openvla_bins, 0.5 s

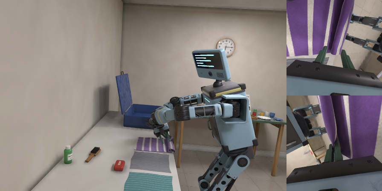R 219 370 1764, 74 67 4, -67 73 17, 5. L 178 354 1583, 36 93 12, 93 -35 -12, 45. Base. Camera 662, 6 -99 -16

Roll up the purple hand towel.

128 128 128 128 128 128 0 139 122 126 131 120 178 219 128 128 128
